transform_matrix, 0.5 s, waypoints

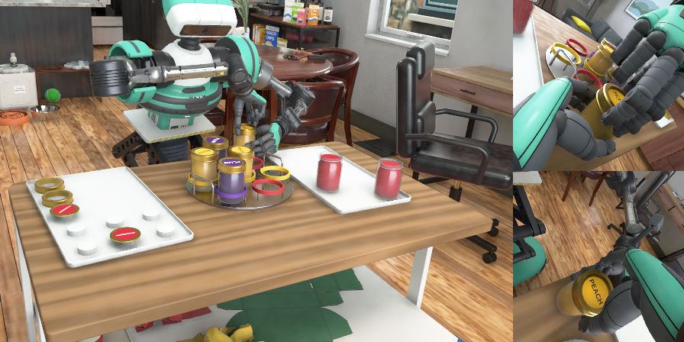R 421 -3 102, 0 0 -100, -44 90 0, 79, tips 14 0 124, 23 94 125, 6 93 125, -10 41 66, -21 39 59. L 421 1 53, -32 -91 -25, -94 33 -1, 60, tips 15 -10 125, 21 -84 125, 4 -85 125, -13 -85 122, -27 -80 109. Base. Camera 1612 -965 580, -71 60 -37, 63 77 6
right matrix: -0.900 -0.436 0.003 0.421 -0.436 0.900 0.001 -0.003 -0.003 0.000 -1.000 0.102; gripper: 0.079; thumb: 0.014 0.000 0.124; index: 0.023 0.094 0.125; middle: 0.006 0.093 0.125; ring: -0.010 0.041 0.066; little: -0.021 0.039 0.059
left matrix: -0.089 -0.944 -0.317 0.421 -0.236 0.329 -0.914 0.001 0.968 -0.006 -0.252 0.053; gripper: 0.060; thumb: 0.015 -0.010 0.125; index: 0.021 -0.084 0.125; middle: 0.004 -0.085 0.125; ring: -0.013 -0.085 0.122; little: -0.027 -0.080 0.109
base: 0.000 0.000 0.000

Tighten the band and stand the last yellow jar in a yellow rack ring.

right matrix: -0.008 -1.000 -0.008 0.421 -1.000 0.008 0.001 -0.001 -0.001 0.008 -1.000 0.101; gripper: 0.076; thumb: 0.015 0.003 0.124; index: 0.023 0.091 0.125; middle: 0.006 0.091 0.125
left matrix: -0.086 -0.944 -0.318 0.421 -0.231 0.329 -0.916 0.002 0.969 -0.005 -0.246 0.053; gripper: 0.045; thumb: 0.016 -0.050 0.115; index: 0.021 -0.061 0.122; middle: 0.004 -0.072 0.123; ring: -0.013 -0.079 0.121; little: -0.028 -0.080 0.109
